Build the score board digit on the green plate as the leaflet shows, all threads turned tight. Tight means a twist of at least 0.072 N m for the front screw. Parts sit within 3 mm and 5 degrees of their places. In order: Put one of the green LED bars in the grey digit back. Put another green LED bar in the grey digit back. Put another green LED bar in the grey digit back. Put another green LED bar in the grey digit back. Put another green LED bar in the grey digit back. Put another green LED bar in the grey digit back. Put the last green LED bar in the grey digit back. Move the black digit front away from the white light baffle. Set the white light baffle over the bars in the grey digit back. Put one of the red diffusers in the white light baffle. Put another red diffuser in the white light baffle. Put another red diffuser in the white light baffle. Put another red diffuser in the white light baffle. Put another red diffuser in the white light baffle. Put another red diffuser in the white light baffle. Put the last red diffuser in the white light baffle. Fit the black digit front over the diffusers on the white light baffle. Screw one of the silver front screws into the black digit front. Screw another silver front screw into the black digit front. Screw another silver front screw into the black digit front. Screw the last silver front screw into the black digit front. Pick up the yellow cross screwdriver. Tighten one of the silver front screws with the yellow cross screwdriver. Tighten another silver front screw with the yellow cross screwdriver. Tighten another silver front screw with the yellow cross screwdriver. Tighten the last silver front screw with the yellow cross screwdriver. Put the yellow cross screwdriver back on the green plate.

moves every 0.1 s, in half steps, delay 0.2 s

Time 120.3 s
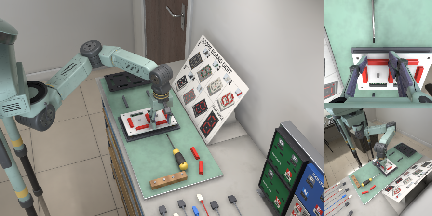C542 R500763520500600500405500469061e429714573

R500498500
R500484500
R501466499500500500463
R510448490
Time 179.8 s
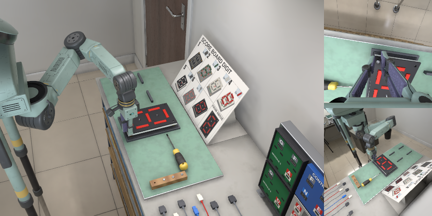C542 R467761508500600500436500576015e412702578

R507500499500376500500e504498499
R507500499500376500500e508508500
R506500500500376500500e501498499
R506500503500376500500e500500500
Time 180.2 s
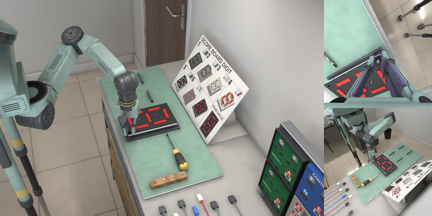C542 R469761507500600500400500498015e412699577

R506500506500376500500e497496500
R506500506500376500500e499502501
R503500506500376500500e496498501
R503500506501376499500e497502503
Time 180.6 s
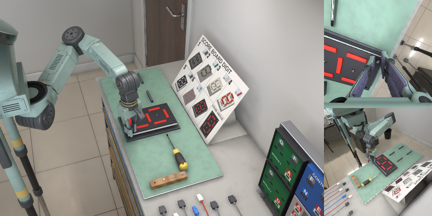C542 R470761508500600500439500421015e412699577

R501500507501378499500e494498503
R499500507500378500500e493502504
R497500506500382500500
R497500503500424500500e492486497
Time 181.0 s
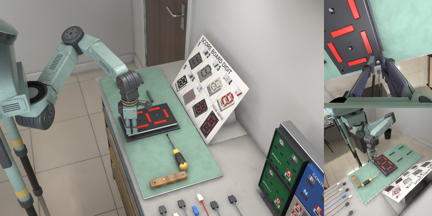C542 R470761509500600500523500403015e411699578

R499500501500472500500
hold
hold
R500500500500500500485
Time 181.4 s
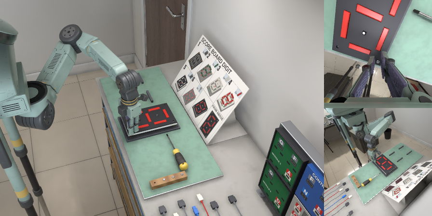C542 R470761510500600500564500423015e410697577

hold
R500502500
hold
hold
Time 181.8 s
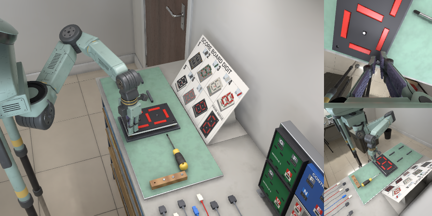C542 R470761510500600500564500423009e410697577

hold
R500502500500508500500
R501502499500550500500
R503502494500596500500
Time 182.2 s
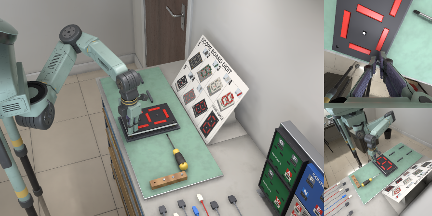C542 R470761510500600500562500422008e410697577

R501502493500618500500
R501502493500626500500
R499502493500626500500
R497502494500626500500
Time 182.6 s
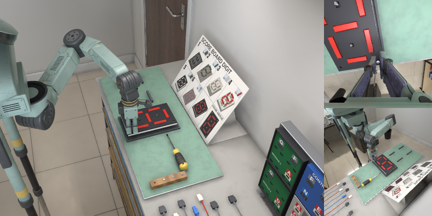C542 R470761509500600500491500400008e414705579

R497502494500626500500e518552504
R496500496500624500500e513536502
R494500497500626500500e501510501
R493500499500626500500
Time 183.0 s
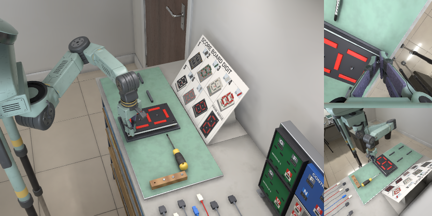C542 R469762507500600500417500445008e417714580

R493500499500624500500e494492500
R493500501501624501500
R494500503501624501500e493490501
R496500504500624500500e493496501
